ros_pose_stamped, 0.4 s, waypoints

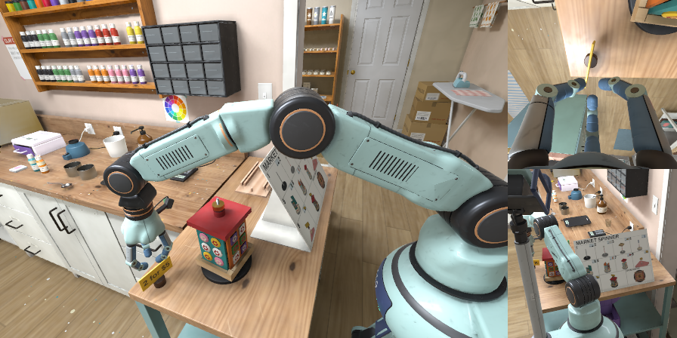R 659 192 121, 10 4 -99, -84 54 -6, 24, tips 0 -20 147, 17 10 146, -17 10 146. Base. Camera 243 482 603, 33 -81 -49, -93 -35 -5
pose: {position: {x: 0.6586, y: 0.1924, z: 0.1207}, orientation: {x: -0.479, y: 0.876, z: -0.008, w: 0.051}}
gripper: {position: 0.0235}
thumb: {thumb_x: 0.0000, thumb_y: -0.0201, thumb_z: 0.1467}
index: {index_x: 0.0168, index_y: 0.0096, index_z: 0.1462}
middle: {middle_x: -0.0170, middle_y: 0.0101, middle_z: 0.1465}
base: {forward: 0.0000, left: 0.0000, turn_left: 0.000}

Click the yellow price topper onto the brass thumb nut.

pose: {position: {x: 0.6707, y: 0.1836, z: 0.0925}, orientation: {x: -0.610, y: 0.792, z: -0.001, w: 0.000}}
gripper: {position: 0.0236}
thumb: {thumb_x: 0.0000, thumb_y: -0.0204, thumb_z: 0.1468}
index: {index_x: 0.0168, index_y: 0.0099, index_z: 0.1464}
middle: {middle_x: -0.0173, middle_y: 0.0103, middle_z: 0.1466}
base: {forward: 0.0000, left: -0.0003, turn_left: 0.000}
